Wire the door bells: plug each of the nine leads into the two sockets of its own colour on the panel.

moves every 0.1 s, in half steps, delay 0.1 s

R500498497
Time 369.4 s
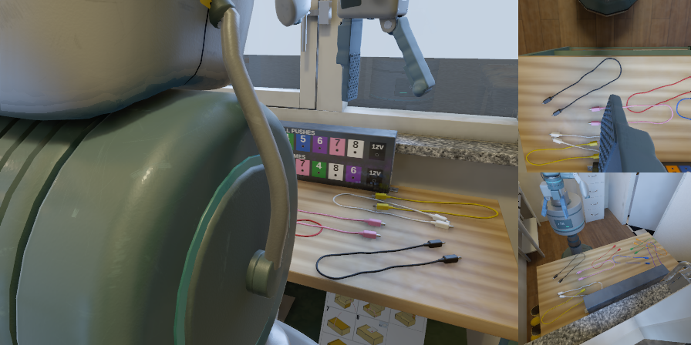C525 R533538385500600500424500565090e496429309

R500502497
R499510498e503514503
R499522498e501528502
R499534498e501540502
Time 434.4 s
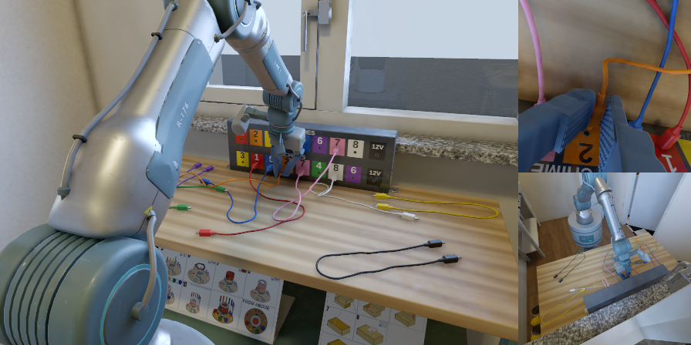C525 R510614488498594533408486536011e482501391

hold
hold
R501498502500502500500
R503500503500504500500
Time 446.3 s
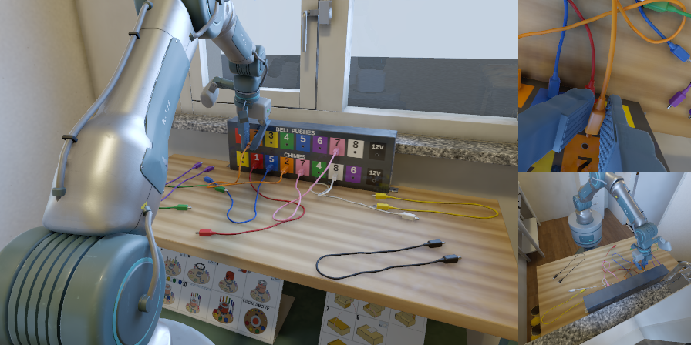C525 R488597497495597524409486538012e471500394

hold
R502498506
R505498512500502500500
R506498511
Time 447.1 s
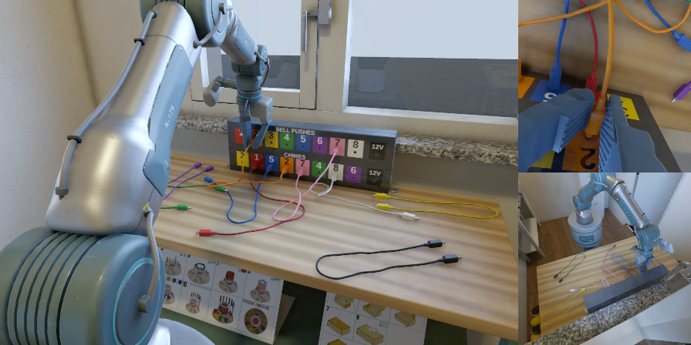C525 R489597501496597524409486539012e471504396

R506496508
R507494512
R508496516
R510494518
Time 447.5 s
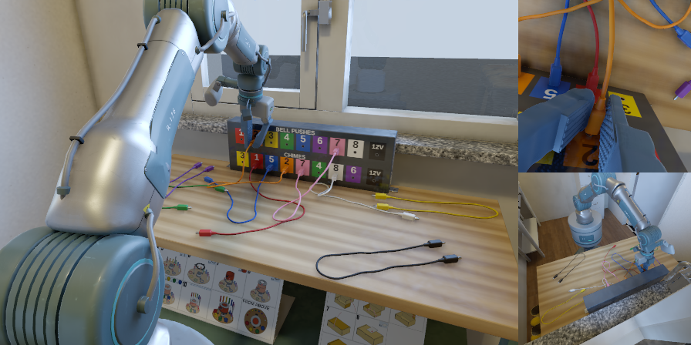C525 R490597502495597523409486539012e472506398

R510494518
hold
hold
R503496503
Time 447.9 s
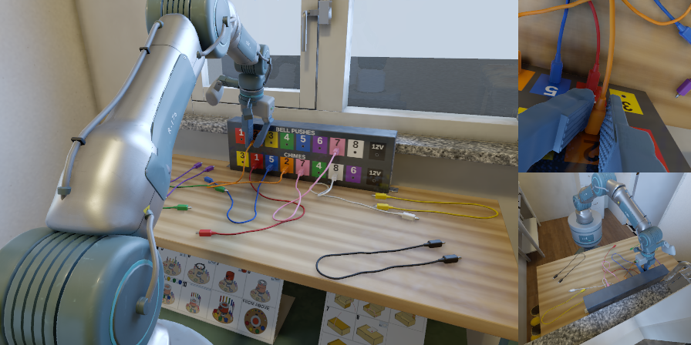C525 R490597503495597523409486539012e473508399

R499496496
R501496494
hold
R501494494
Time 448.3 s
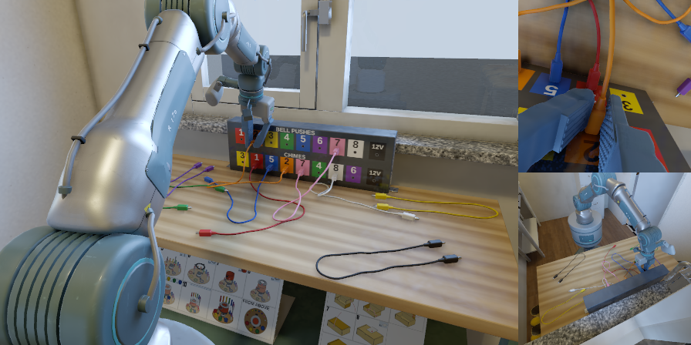C525 R490597503496597524409486539012e472506398

hold
R501494494500500500510
R501494494500500500509
hold
hold
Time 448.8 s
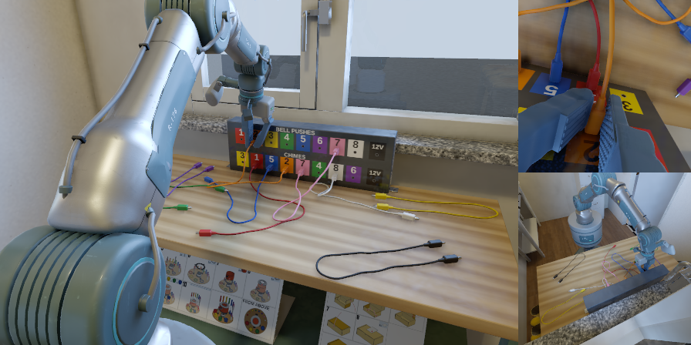C525 R490597503495597524409486538019e472506398

R501494494
R500478490
R493460482500500500479
R471452472497498500500
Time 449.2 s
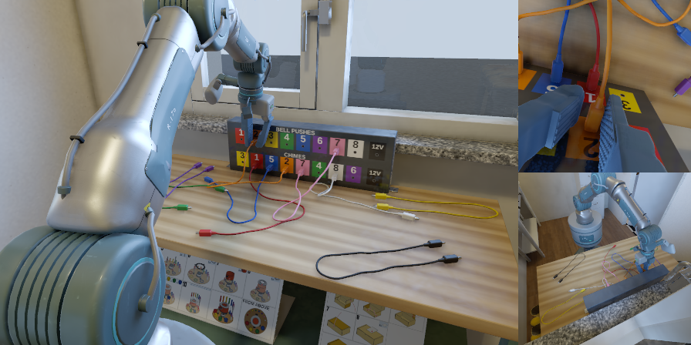C525 R490595502495597524409486539017e472505397

R445462465493496498500
R417478459489492496500
R400494451485490497500
R393508448483488496500
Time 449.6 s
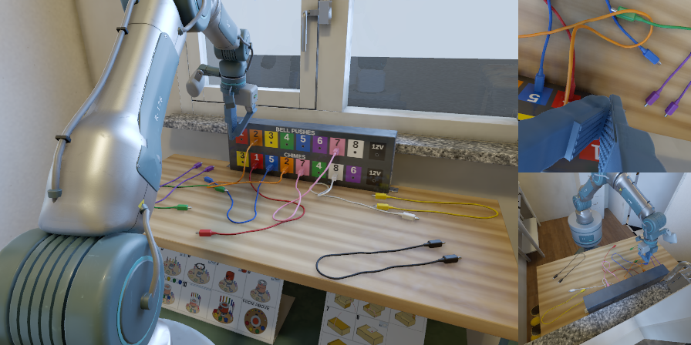C525 R477588495496598518407490535000e466498392

R397520450483486496500
R409546456483488496500
R431568466485490497500
R462580479487492497500
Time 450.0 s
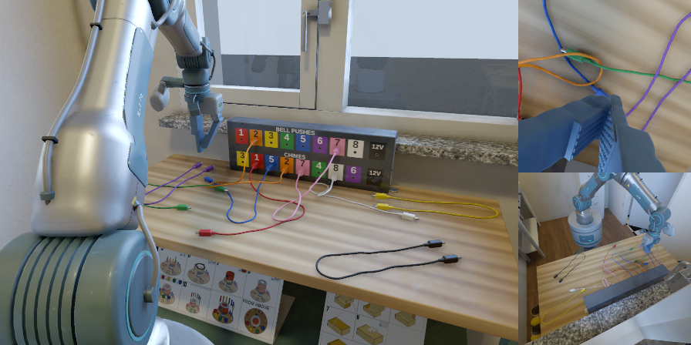C525 R456596485499600506404497528000e456496391

R490580490490494498500
R499568496
R500552497498498501500
R500526497
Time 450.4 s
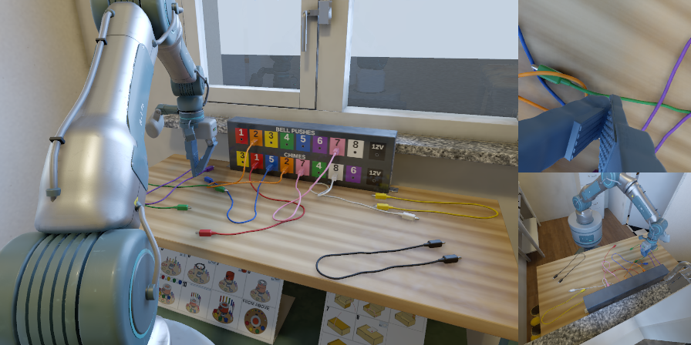C525 R453611484500600500403500525000e453503398

R500508497500500500500
hold
hold
R500508497
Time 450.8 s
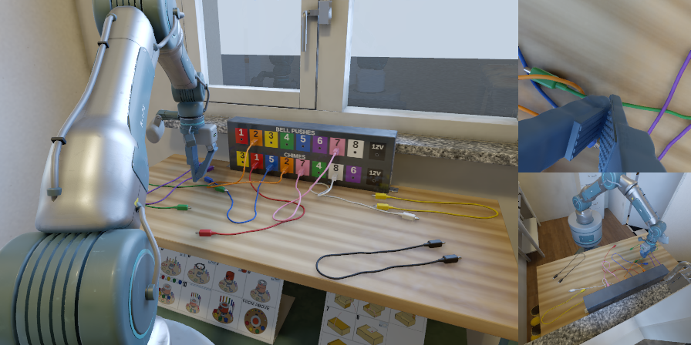C525 R453615484500600500403500524000e453505399

R500520497
R502526499
R502522499
R500516497
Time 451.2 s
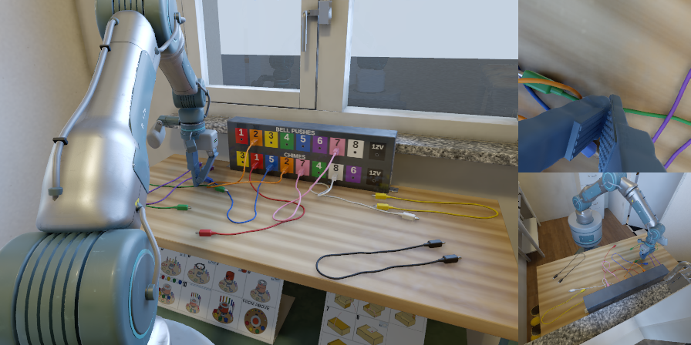C525 R453619484500600500403500524000e453506400

R497508497
R480502498
R462504498
R445504499
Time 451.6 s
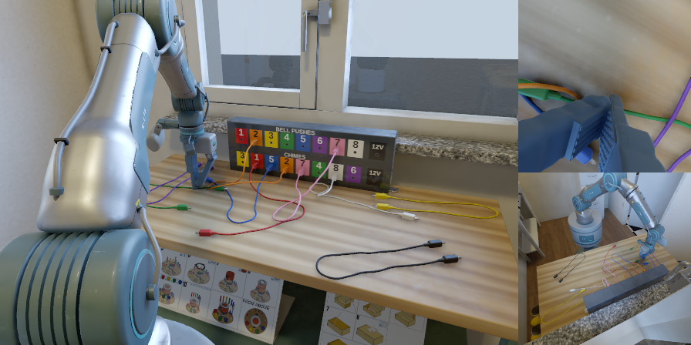C525 R452621484500600500403500524000e453507401

R435502499
R429502499
R433504498
R446504498
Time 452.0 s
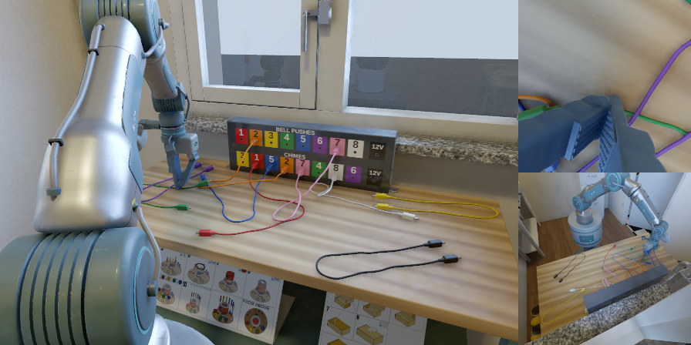C525 R438621484501600500403501524000e446508401

R458500496
R476492496
R489478496
R499454496
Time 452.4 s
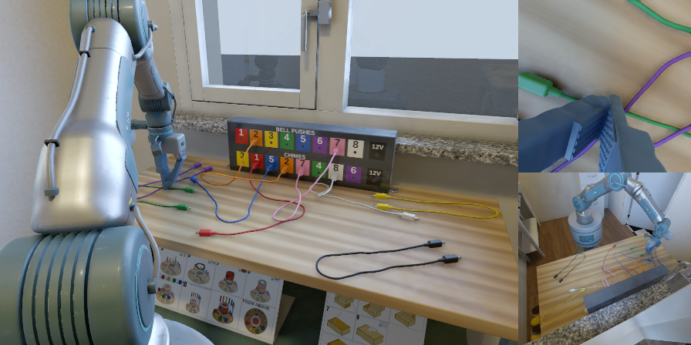C525 R431620485501600500403501524000e442509401

R502434496
R500414497
R500406497
R500434497
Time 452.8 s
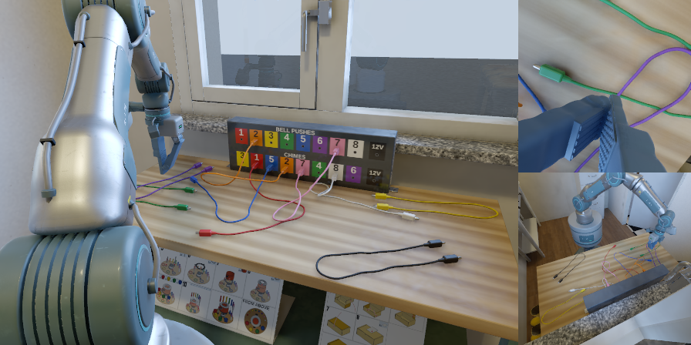C525 R431606485500600500403500524000e443504398

R500474497
hold
hold
R518488506501496502534
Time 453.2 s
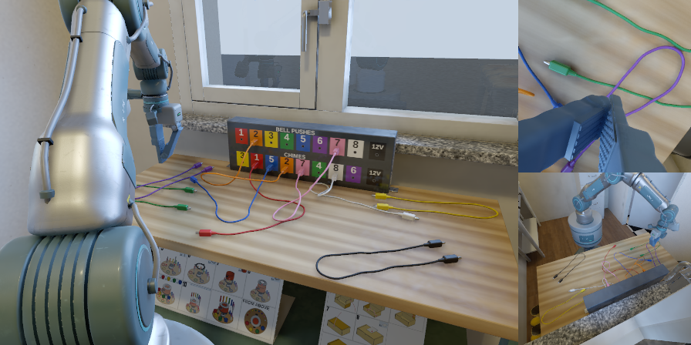C525 R431600485500600500403500524000e443501396

R537478516503488503500
R548482523505472506500
R548494523509456511500
R543504521510446515500
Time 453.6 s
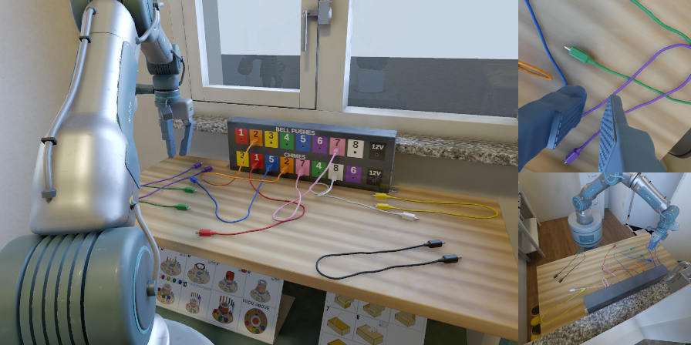C525 R438598489497600502401496510032e447502396

R538508518508442516500
R528520516507442515500
R518530509506444516500
R507538502503450516500
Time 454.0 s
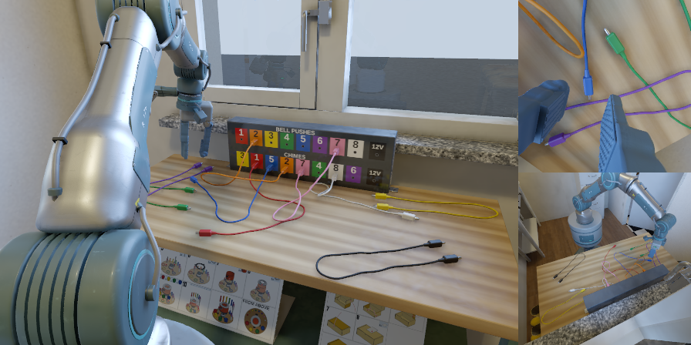C525 R446601493483599504406485468034e454505399

R503542497501458514500
R499546496502472509500
R500542497501486504500
R497524497501494502500
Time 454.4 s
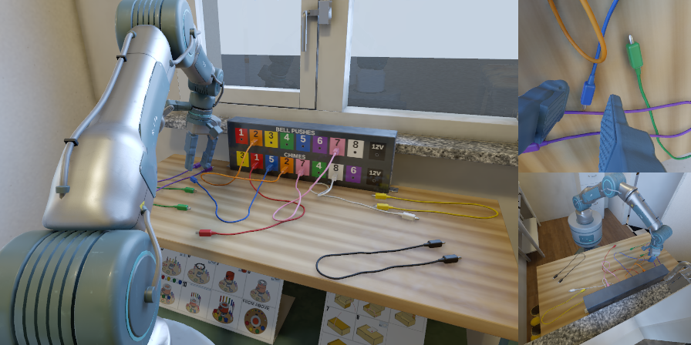C525 R446611493474597499420478444034e458512404

R500506497500498500500
hold
hold
R500516500499500498483
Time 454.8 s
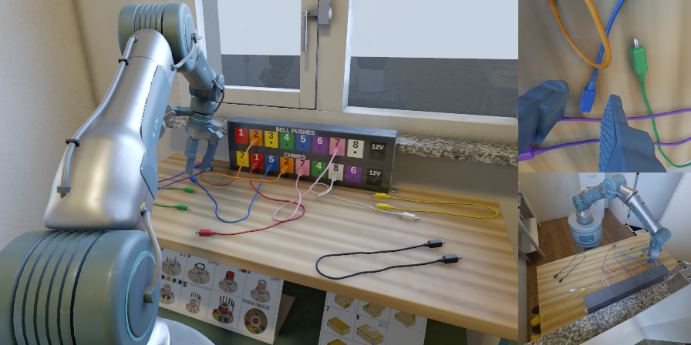C525 R446613493474597498421478443034e458514405

R501532502497500497500
R501534502
R500520500
R500512497
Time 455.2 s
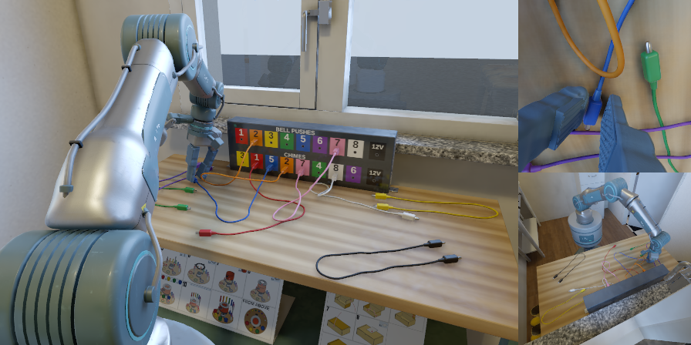C525 R446619493475597497421478444017e458518407

R500510497
R500506497
hold
R500502497500500500483
hold
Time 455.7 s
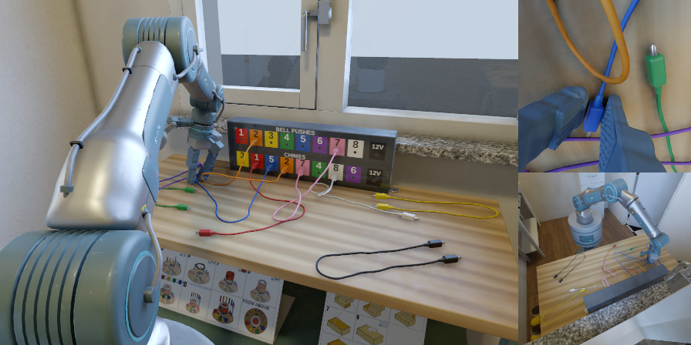C525 R446621493475597497421478444017e458519408

hold
hold
R500500497
R500490497
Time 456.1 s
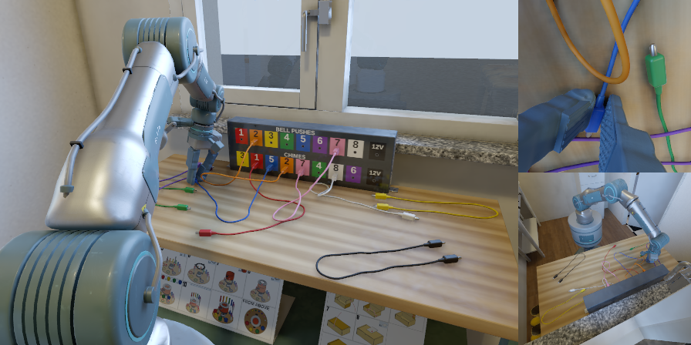C525 R446621493475597497421478444011e458519408

R500476497
R499460496
R499454496
R500468497
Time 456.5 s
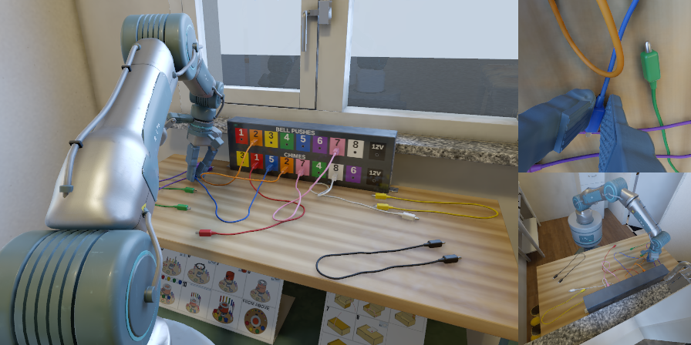C525 R446617493475597497420478444011e458517407

R500486497
hold
hold
hold
R500464497500502500500
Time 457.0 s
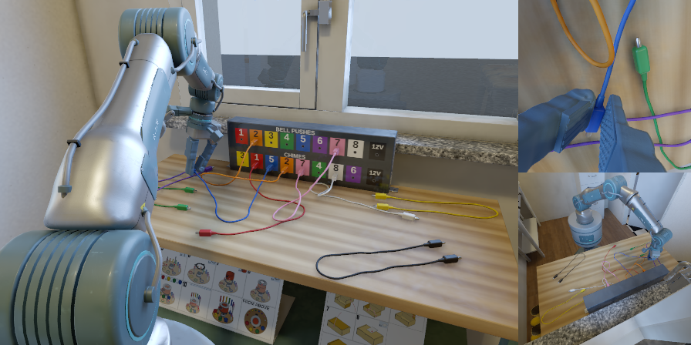C525 R446614493475597497421478444011e458515406

R503430497500506500500
R513400494502514499500
R530396489502524499500
R561406483502534499500
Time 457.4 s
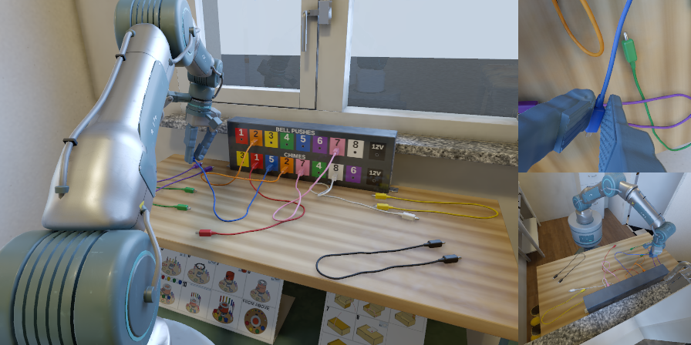C525 R447602493475597498418478448011e458510403

R592428476502540499500
R614460471502544496500
R621482470502546496500
R624494471501548494500
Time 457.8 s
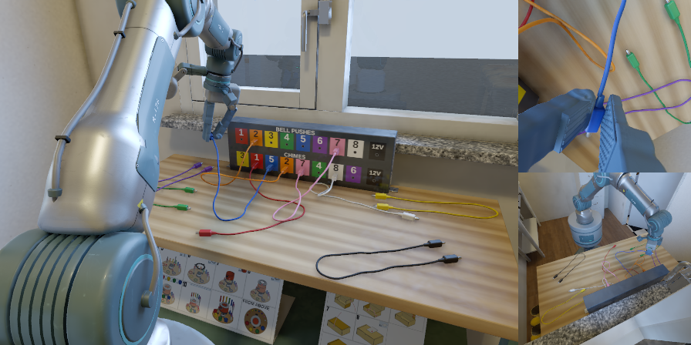C525 R462587490477597506407480469011e465499393

R625496469501550494500
R625498467501548494500
R625498467501544494500
R622500469501540494500
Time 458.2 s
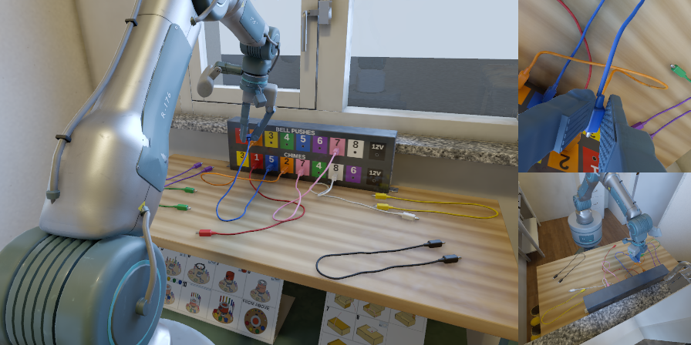C525 R491586483484598514402483508011e475494386

R615508473501538494500
R592526486500530497500
R565542503500520497500
R538542518500510497500
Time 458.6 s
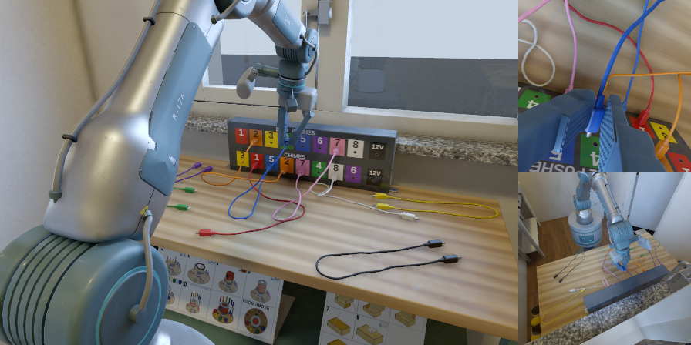C525 R513588478490598517406485532011e483495384

R519528526500504497500
R507510518
hold
hold
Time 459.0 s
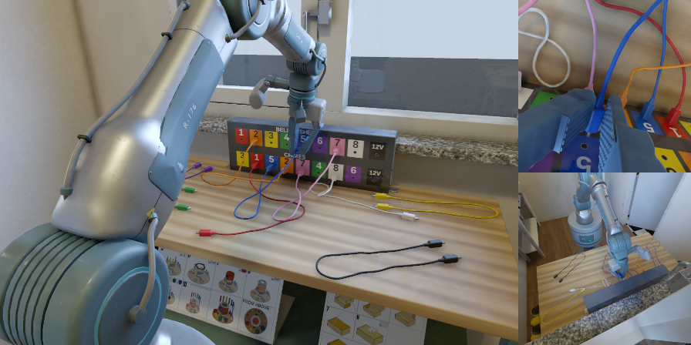C525 R521596482493598517409486538011e487501389

hold
R503498503500502500500
R506500511
R506500511
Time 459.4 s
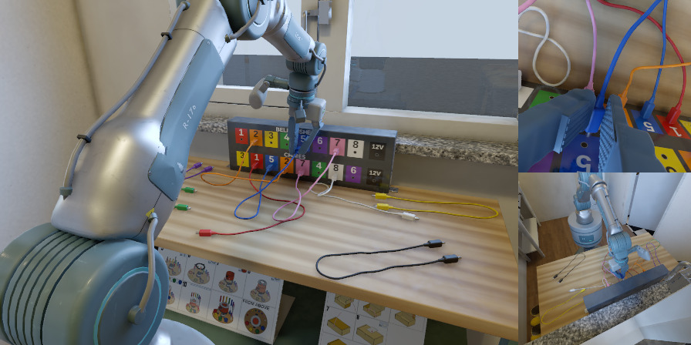C525 R521596483493598518409486539011e487501389

R505498509
R505496506
R505496509
R505496509
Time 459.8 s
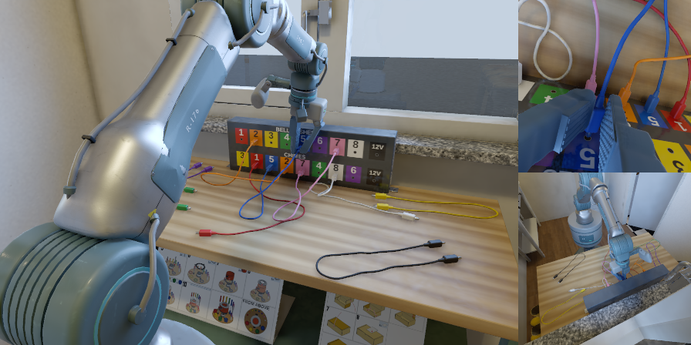C525 R522596485493598518409487539011e488504391

R505496509
R507496515
R510496518
R510496518
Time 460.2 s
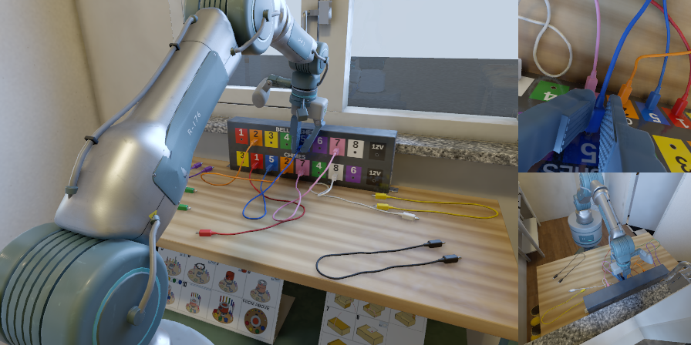C525 R522596487493598517409486539011e488507393

R510496518
R507496512
R507496512
hold
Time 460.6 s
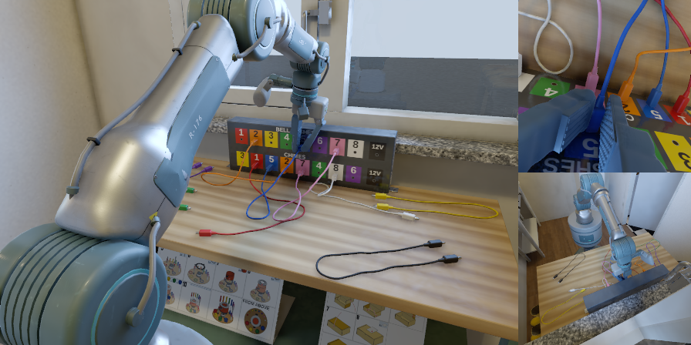C525 R523596488492598516409486539011e489509394

hold
R504496502
R501496494
R499496493
hold
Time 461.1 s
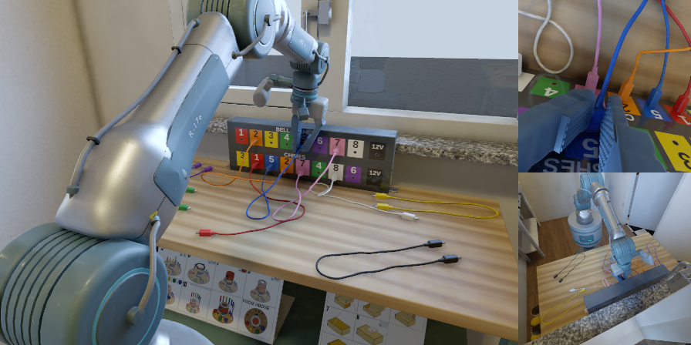C525 R523596488492598517409486539011e489507393

hold
R501496494500500500510
hold
hold
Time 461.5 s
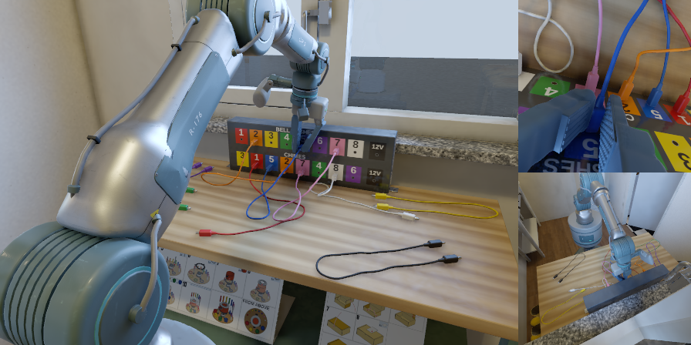C525 R523596488493598518409486538011e488507393

hold
R501492494
R495476491
R485460491502502499513
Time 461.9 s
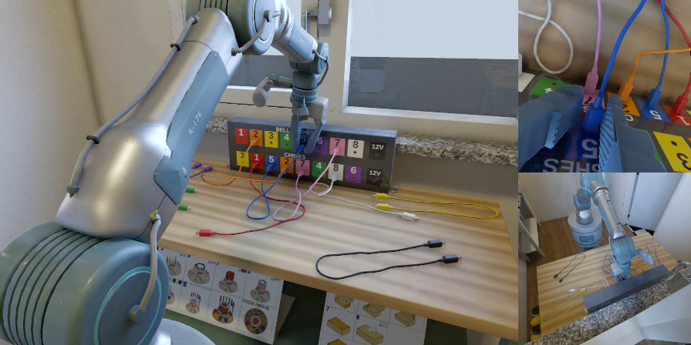C525 R523596488493598518409486539021e488506392

R451462507503504500500
R416476527506504501500
R395488545506506501500
R387490552507508499500
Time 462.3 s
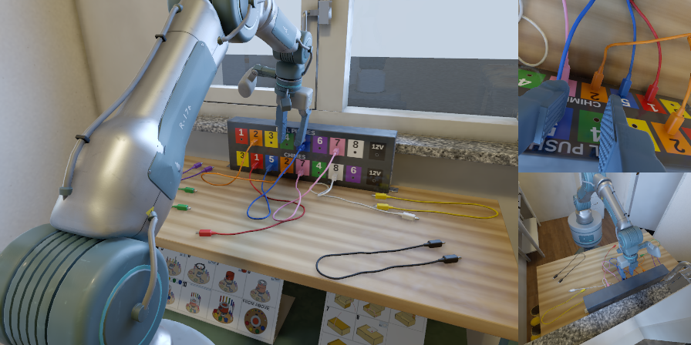C525 R510590491493598521410485541034e483502391

R384494551508510501500
R384496551511510501500
R386502553513510500500
R386510553513512500500
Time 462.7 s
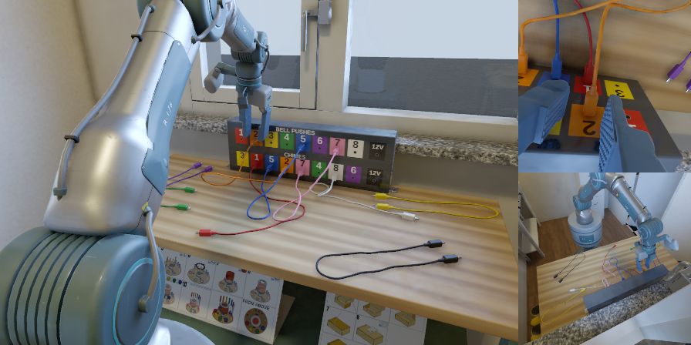C525 R486589503495596527413483546034e471502395

R387522552510512500500
R391532551510510500500
R394544548510510500500
R400550546510510500500
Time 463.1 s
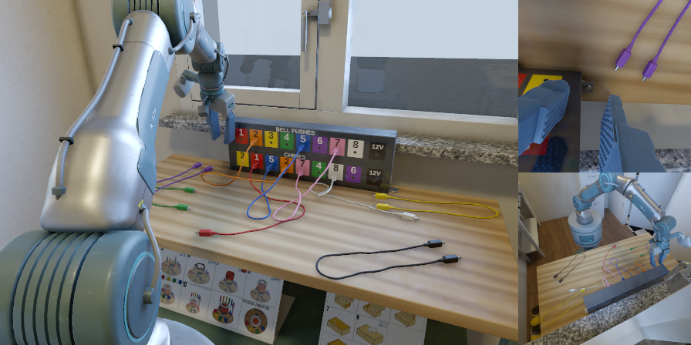C525 R462595515499594534417480552034e459506400

R411554540508508501500
R429554533507504499500
R456552518506502501500
R476546509
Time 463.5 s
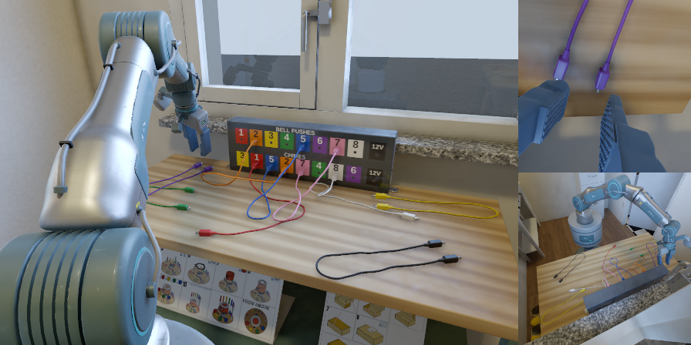C525 R445607523501593538419479555034e449516407

R494526502
R499508498
hold
hold
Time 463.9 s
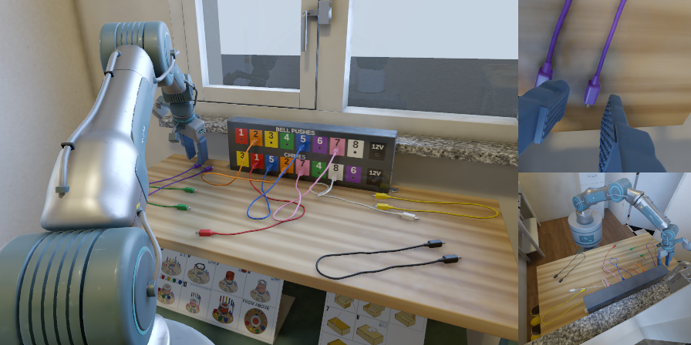C525 R443613524501592539420477555034e448520409

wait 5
R502512499500502500483
R503528500498502501500
R503532500
R502522499
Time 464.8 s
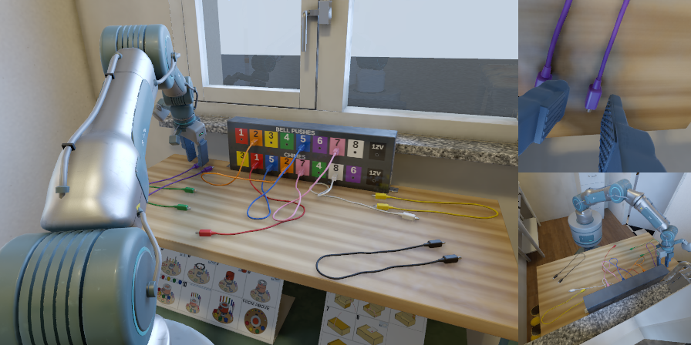C525 R443616524501592538420478556033e448522410

R500514497
R500510497
R500506497
hold
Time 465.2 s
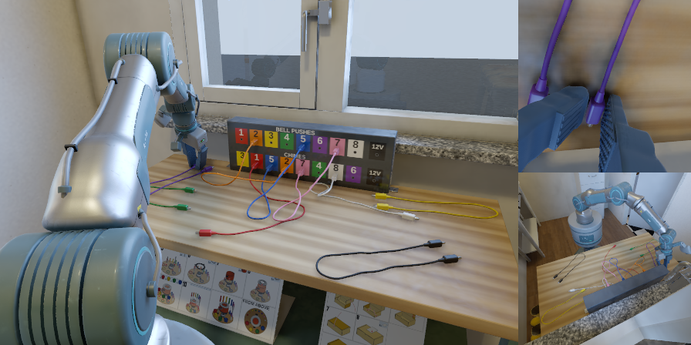C525 R443620525501592538420477556017e448525411

hold
R500500497500500500483
hold
hold
hold
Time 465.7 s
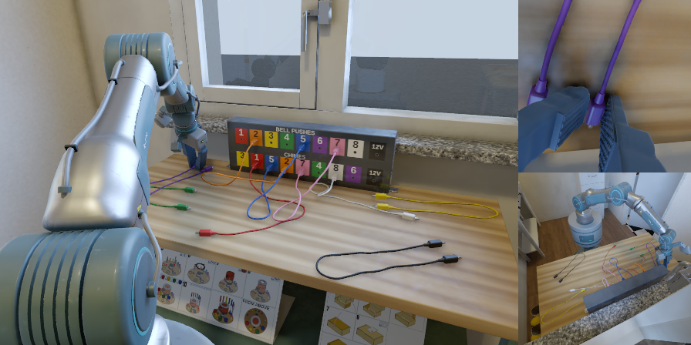C525 R443621525500592538420477556016e448525411

hold
hold
R500498497
R500488497
R500474497
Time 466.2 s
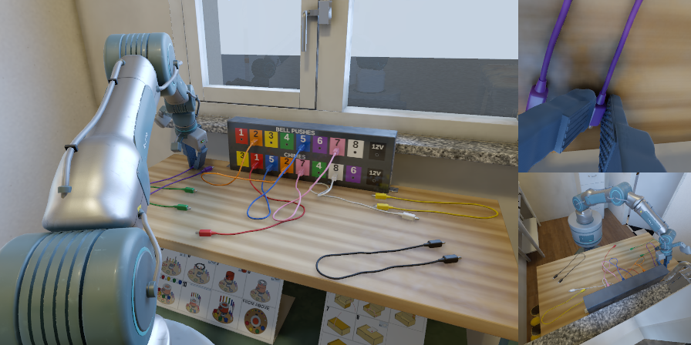C525 R443621525500592538420477556010e448525411

R500458497
R499454496
R500466497
hold
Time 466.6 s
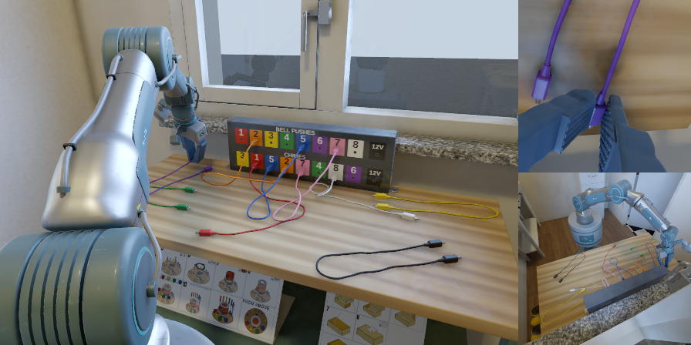C525 R443614525501592538420477556010e448522409

hold
hold
R518472488
R538446477
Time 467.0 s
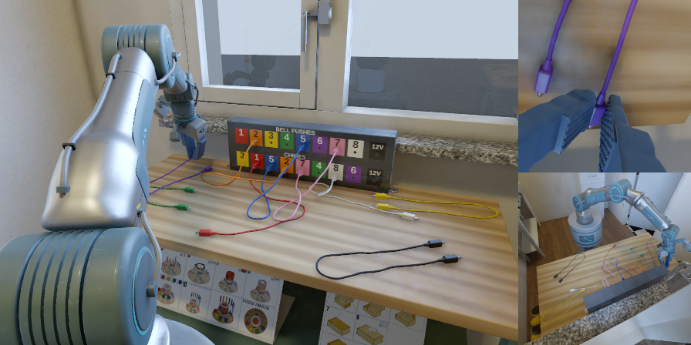C525 R443613525501592538420477556010e448521409

R563428463500498500500
R580430455499496498500
R591430453499496498500
R594430451497496497500
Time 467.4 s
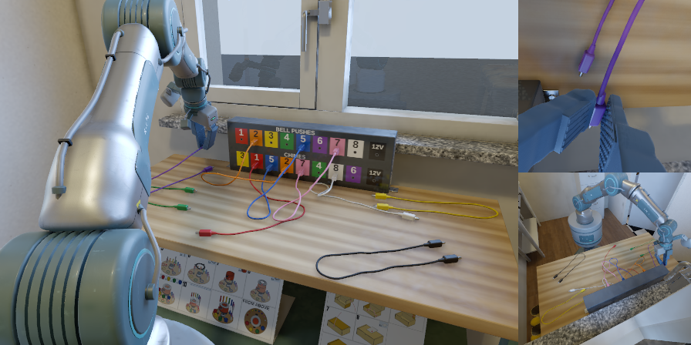C525 R453602520500592539420477555010e454509403

R597436448497496497500
R600446446497494497500
R618462442499496496500
R613482443497494497500
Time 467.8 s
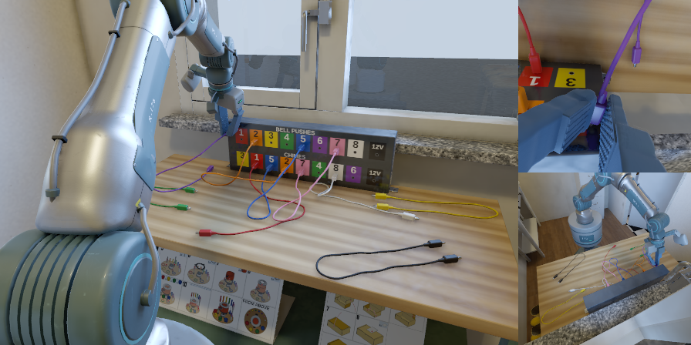C525 R476588508500593538417479552010e464498393

R612494444497494497500
R612498441497494497500
R614498440500494497500
R614498440499494496500
